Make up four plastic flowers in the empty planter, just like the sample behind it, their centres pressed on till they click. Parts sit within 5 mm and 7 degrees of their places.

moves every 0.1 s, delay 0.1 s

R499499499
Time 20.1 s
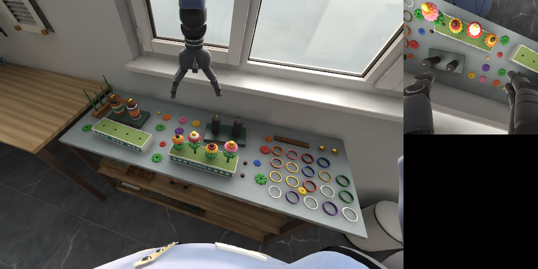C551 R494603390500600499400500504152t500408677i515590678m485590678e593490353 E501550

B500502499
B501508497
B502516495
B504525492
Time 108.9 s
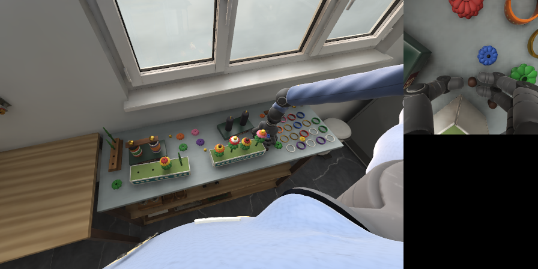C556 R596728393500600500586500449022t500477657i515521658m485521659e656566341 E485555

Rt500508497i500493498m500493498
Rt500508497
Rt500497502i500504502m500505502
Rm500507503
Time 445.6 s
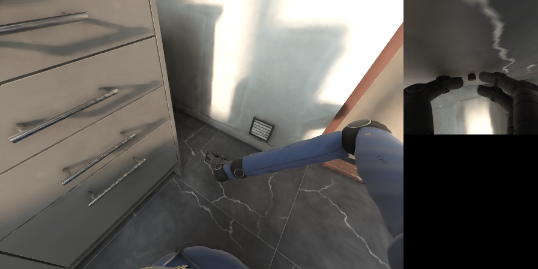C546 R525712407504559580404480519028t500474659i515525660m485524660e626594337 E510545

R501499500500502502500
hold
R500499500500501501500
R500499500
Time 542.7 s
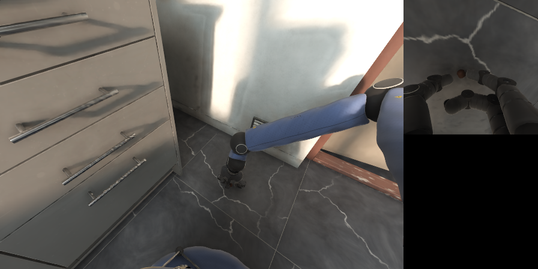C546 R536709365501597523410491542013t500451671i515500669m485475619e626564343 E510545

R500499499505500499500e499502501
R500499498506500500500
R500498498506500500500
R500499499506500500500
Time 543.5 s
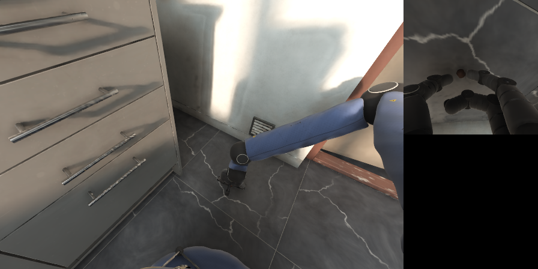C546 R536709364502592540410485540013t500451671i515500669m485475619e626567343 E510545

R500499499507500499500e508520493
R500499499507500499500e507521492
R500499498508500500500
R500498499508500500500
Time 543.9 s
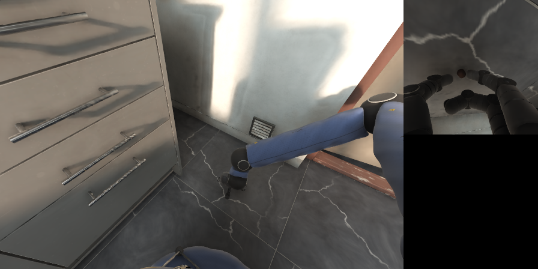C546 R536709364503587548410481539013t500451671i515500669m485475619e629574340 E510545

R500499498507500499500
R500498499506500499500
R500499499504500500500
hold
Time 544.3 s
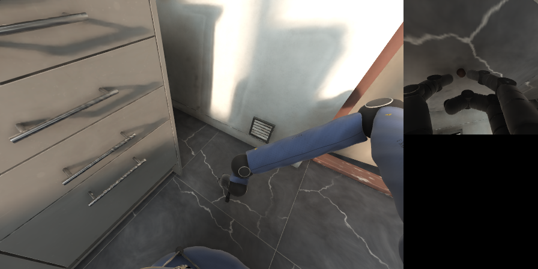C546 R536709364503583555409479537014t500451671i515500669m485475619e629577339 E510545

hold
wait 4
Rt500509499
hold
Rt500509499
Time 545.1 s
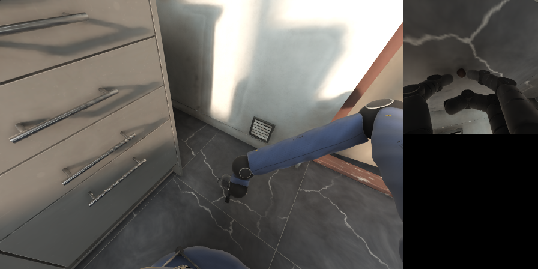C546 R536709364503583556409479537009t500455670i515500669m485475619e629577339 E510545

Rt500505499
hold
hold
hold
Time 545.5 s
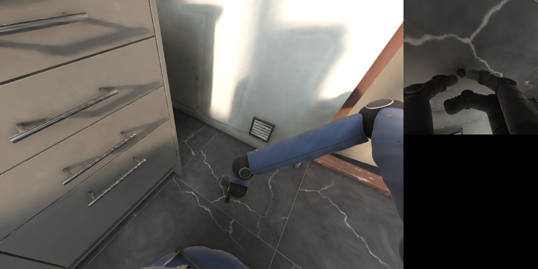C546 R536709364503583556409479537002t500462669i515500669m485475619e629577339 E510545

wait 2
R500500499
R500503499
R501503499
R500502500
hold
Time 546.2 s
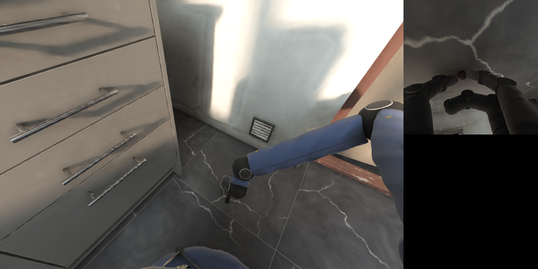C546 R536710363503583556409479537002t500462669i515500669m485475619e630578339 E510545

hold
R500499500
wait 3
R500500500
hold
hold
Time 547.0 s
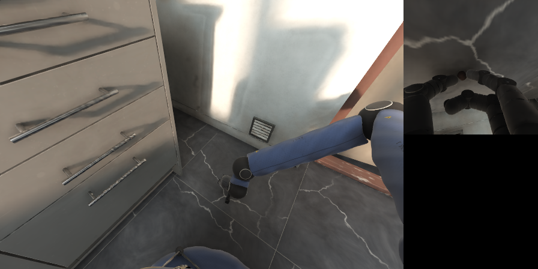C546 R536711364503583556409479537002t500463669i515500669m485475619e630578339 E510545

Rt500501499
hold
Rt500501499
hold
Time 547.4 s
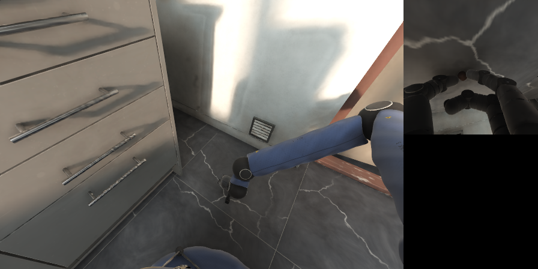C546 R536711363503583556409479537001t500464668i515500669m485475619e630579339 E510545

R500500500
Re497499501
hold
hold
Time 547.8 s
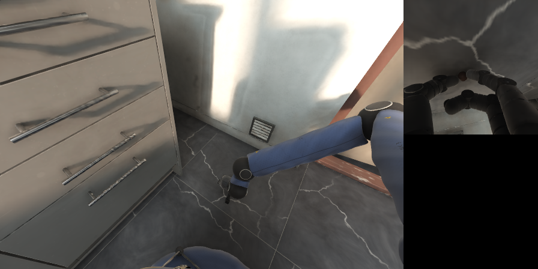C546 R536711364503583556409479537001t500464668i515500669m485475619e629578339 E510545

Ri500500501
Rt500501500
Re504506495
R500500500e507511492
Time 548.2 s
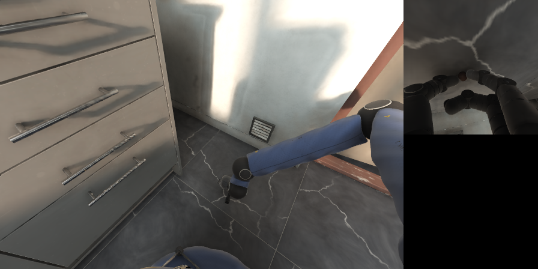C546 R536711364503583556409479537000t500464668i515499669m485475619e630579339 E510545

Re506510493
hold
Rt500500499
hold
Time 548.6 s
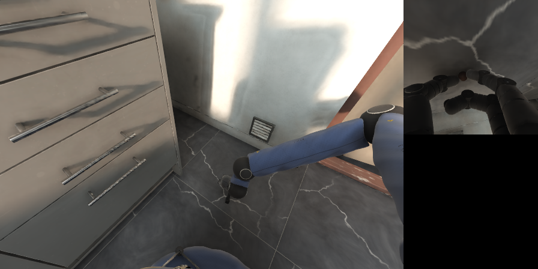C546 R536711364503583555410479537000t500465668i515500669m485475619e631581337 E510545

hold
hold
hold
hold
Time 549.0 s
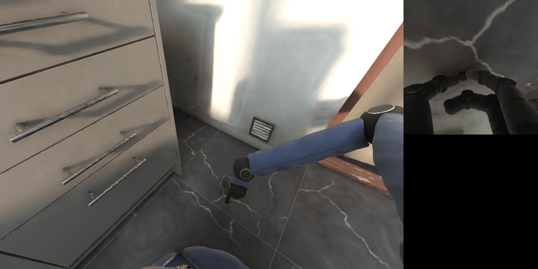C546 R536711364503583555410479537000t500464667i515500669m485475619e631581337 E510545

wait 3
Rt500510500i500496498
Rt500509500i500491494
Rt500510500
Rt500512498
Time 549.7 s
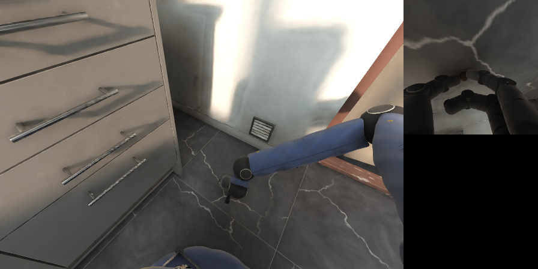C546 R536711364503583555410479537000t500469668i515500668m485475619e631581337 E510545

R499499499t500513497
hold
R499499500i500491494
hold
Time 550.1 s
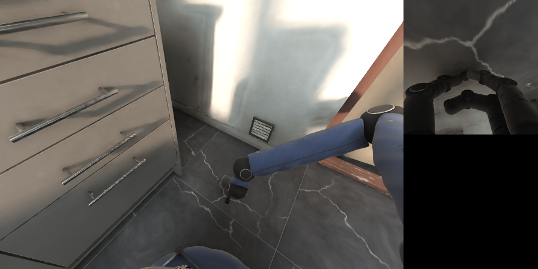C546 R536711363503583555409479537000t500472668i515501669m485475619e631581337 E510545

Ri500491494
hold
hold
R500497500499500500500
R500494500497500500500
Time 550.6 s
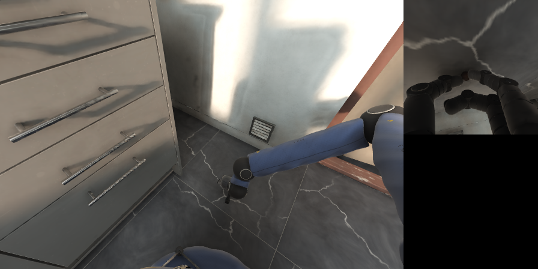C546 R536711363503583555409479537000t500473668i515503669m485475619e631580337 E510545

R500494501493500500500
R500495502488500500500
R500497503484500500500e498485504
R500497503481500501500
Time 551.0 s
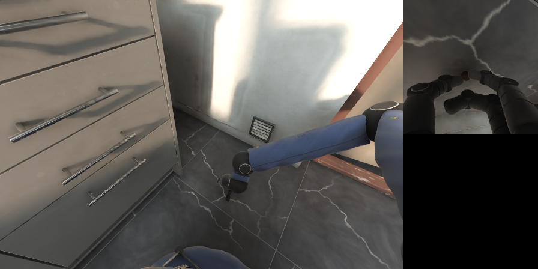C546 R536709364502589545410483539000t500473668i515503669m485475619e631576338 E510545

R499498502480500501500
R500499502480500501500e497489504
R499500502480500501500
R500500502479500501500
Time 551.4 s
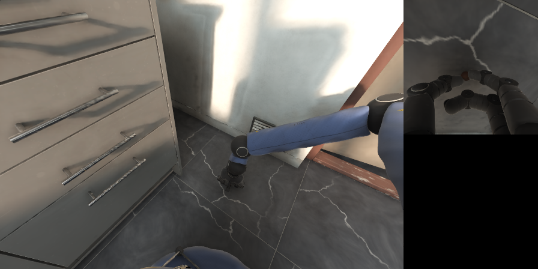C546 R536710364501598522410491542000t500473668i515503669m485475619e631572339 E510545

R500500502479500501500
R500501502480500501500
R500501502480500500500
R500501502479500500500e477504512
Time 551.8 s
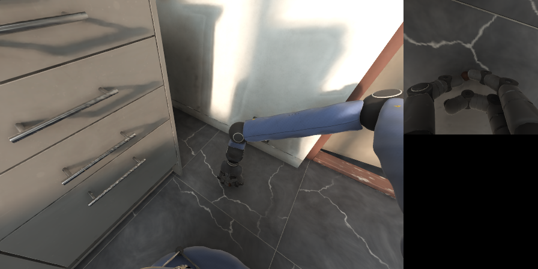C546 R536710363499600493410502543000t500473668i515503669m485475619e627571342 E510545

R499501502480500501500
R500502501480500501500
R500502500480499501500e468508514
R500503500480499501500e458500519
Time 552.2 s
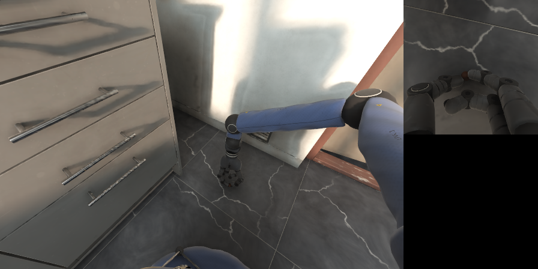C546 R536711363497593465410513541000t500473668i515503669m485475619e618573346 E510545

R500503501481500500500e456500517
R500503500483500500500e455504516
R500504499487500500500e461505513
R500503500490500500500e466504510
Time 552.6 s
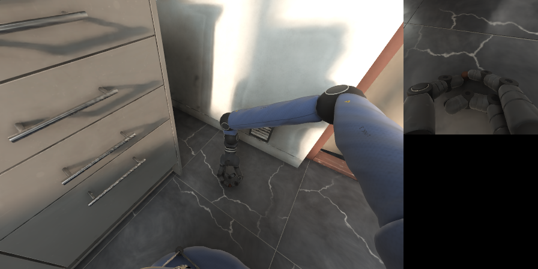C546 R536712362496579439409523536000t500473668i515503669m485475619e598574354 E510545

R500503500
R499503500498499500500
hold
hold
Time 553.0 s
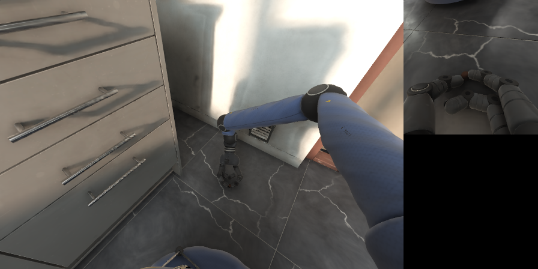C546 R536714363496574433409525534000t500473668i515503669m485475619e592575356 E510545

hold
R500501500i500490494
Rt500505498i500493496
R500502499
hold
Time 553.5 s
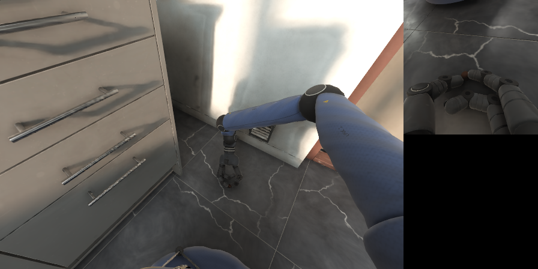C546 R536714363496574433409525533000t500473668i515503669m485475619e592575356 E510545

hold
hold
Rt500494501i500499500
Rt500493503i500499500
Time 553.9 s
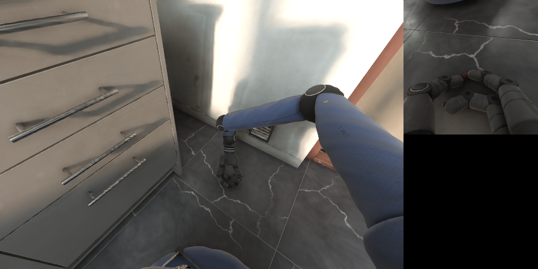C546 R536714363496574433409525533000t500473668i515503669m485475619e592575356 E510545

R501501500t500493503i500499500
Rt500493502i500499499
Rt500493502
hold
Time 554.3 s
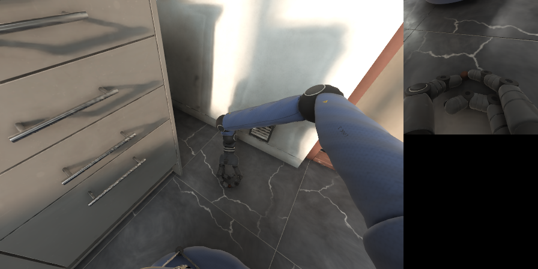C546 R536714363496574433409525533000t500468668i515503669m485475619e592575356 E510545

Rt500495501
hold
Rt500496500
hold
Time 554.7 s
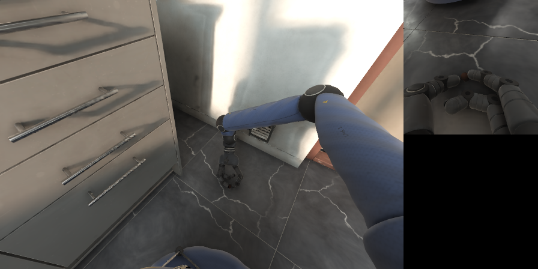C546 R536714363496574433409525533001t500465668i515503669m485475619e592575356 E510545

Rt500497499
hold
Rt500496500
Rt500495501
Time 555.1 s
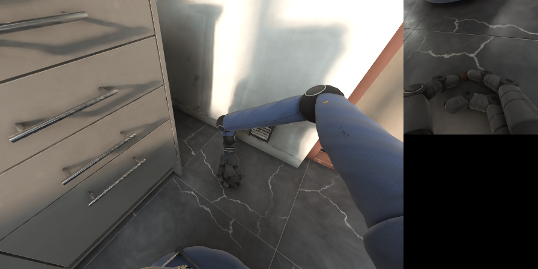C546 R536714363496574433409525533004t500462668i515503669m485475619e592575356 E510545

hold
Rt500499501
hold
hold
Rt500502500
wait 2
R499498500t500501501
R498498500t500501500
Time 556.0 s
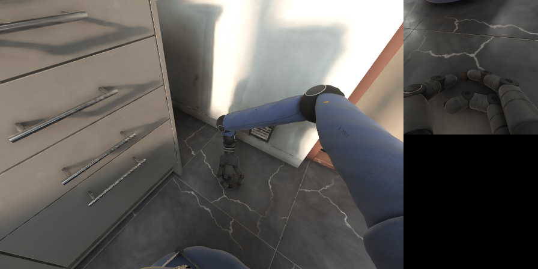C546 R536714363496574433409525533006t500460669i515503669m485475619e592575356 E510545

R498498500
Rt500498501
Rt500497502
Rt500497502
R500497499
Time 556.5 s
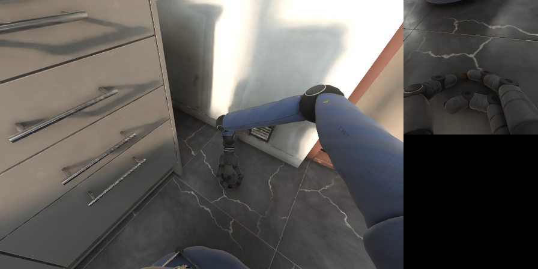C546 R535714363496574433409525533009t500458671i515503669m485475619e592575356 E510545

R500489500t500499501
R501482500
R501481501504499500500
R502485501509497500500
